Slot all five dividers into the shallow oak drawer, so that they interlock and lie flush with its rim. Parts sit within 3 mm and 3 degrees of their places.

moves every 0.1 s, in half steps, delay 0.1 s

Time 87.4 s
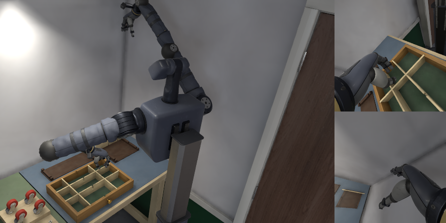C528 R457614696500600500441500581096t515488623i521606624m504606625r487607622l472604602e521618642 L444785594508600502415508447023t515472624i521433625m503435625r491467567l480467562e404702514

Re504498505 L517508541495498510500e507540533
L517506551495494512500e511544541
L518506561496490514500e515550545
L516502571497486515500e520554548
Re503500503 L514498578499478517500e527556550
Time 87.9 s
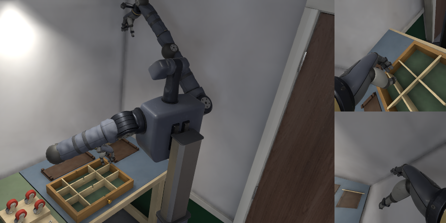C528 R458614696500600500441500581096t515488623i521606624m504606625r487607622l472604602e521618643 L449787608498600497418497443023t515472624i521433625m503435625r491467567l480467562e406714524

L511492587501470517500e533558554
L511486593506462516500e538558554
L508478596509454513500e545558553
L502470595512448511500e551556551
L497462592514442507500e557554551
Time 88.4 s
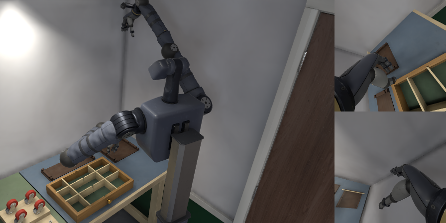C528 R458614696500600500441500581096t515488623i521606624m504606625r487607622l472604602e521618643 L451783632486599498443490418023t515472624i521433625m503435625r491467567l480467562e416729538

L493458585515438503500e560550549
Re503500503 L488456576518434500500e560544546
L483456567519434497500e562538542
L483456557519436494500e559532539
L481460545518440493500e557528533
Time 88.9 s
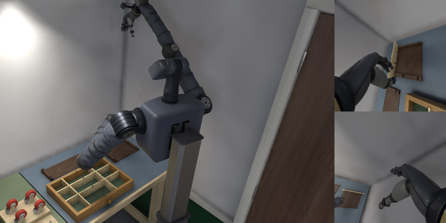C528 R457614696500600500441500581096t515488623i521606624m504606625r487607622l472604602e522618643 L447771654486599503500503400023t515472624i521433625m503435625r491467567l480467562e432742551

L479464534518444493500e553522528
Re501500502 L478470524516450491500e546518524
L480474517515458493500e538514520
Re497500497 L485482510510468494500e531510515
L490488506507478496500
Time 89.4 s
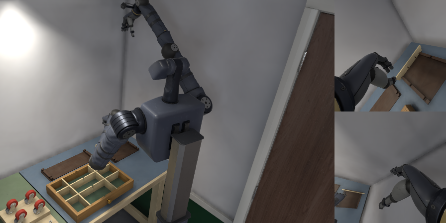C528 R458614696500600500441500581096t515488623i521606624m504606625r487607622l472604602e521618642 L442763661491599513545515412023t515472624i521433625m503435625r491467567l480467562e445748559

L495492504504488499500
hold
L500498500500498500500
hold
hold
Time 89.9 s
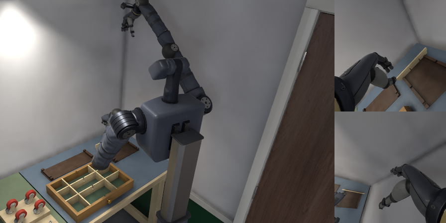C528 R458614696500600500441500581096t515488623i521606624m504606625r487607622l472604602e522618643 L441762662491599514553517417023t515472624i521433625m503435625r491467567l480467562e448748560

L501508507e494496502
Re499500498 L500518518e487492509
L500530531e475484516
L499540543e471478525
Re499500498 L497552555e489482536
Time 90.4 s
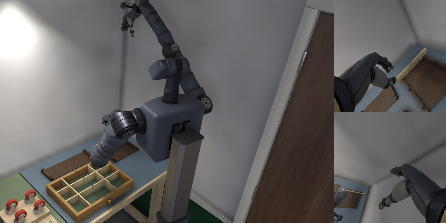C528 R458614696500600500441500581096t515488623i521606624m504606625r487607622l472604602e522618643 L441766667491599514553517417023t515472624i521433625m503435625r491467567l480467562e446746563

L498564565
L500568571
L500566571
L499556561
L500544550503502500500
